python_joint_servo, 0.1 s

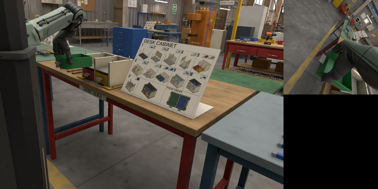R joints 40 -7 118 34 -92 -70, 435 -144 999, 8 -11 -99, 83 56 1, 100, tips 20 -3 149, 27 116 150, 5 116 150, -16 116 146. Torso joints 836. Base. Camera -728 -277 1233, 91 -23 -34, -22 -97 6
arm.servo_j([0.693, -0.123, 2.059, 0.587, -1.600, -1.219])
arm.gripper.move(0.100)
arm.move_thumb(0.020, -0.003, 0.149)
arm.move_index(0.027, 0.116, 0.150)
arm.move_middle(0.005, 0.116, 0.150)
arm.move_ring(-0.016, 0.116, 0.146)
torso.move(0.836)
base.move(0.000, 0.000, 0.000)

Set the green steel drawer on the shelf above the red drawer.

arm.servo_j([0.696, -0.128, 2.050, 0.589, -1.581, -1.235])
arm.gripper.move(0.085)
arm.move_thumb(0.020, 0.044, 0.146)
arm.move_index(0.026, 0.091, 0.152)
arm.move_middle(0.006, 0.103, 0.150)
arm.move_ring(-0.016, 0.109, 0.146)
